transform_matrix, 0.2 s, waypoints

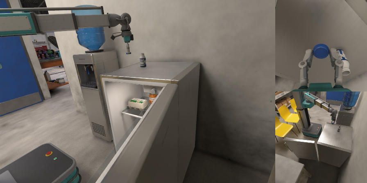R 699 -480 979, 0 0 -100, 76 65 0, 33. Camera -59 -1059 1036, 77 54 -34, 55 -83 -10
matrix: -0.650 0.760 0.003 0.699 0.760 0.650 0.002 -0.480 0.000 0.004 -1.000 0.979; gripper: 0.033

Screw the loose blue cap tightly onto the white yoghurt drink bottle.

matrix: -0.656 0.754 0.003 0.716 0.754 0.656 0.002 -0.484 0.000 0.004 -1.000 0.980; gripper: 0.001
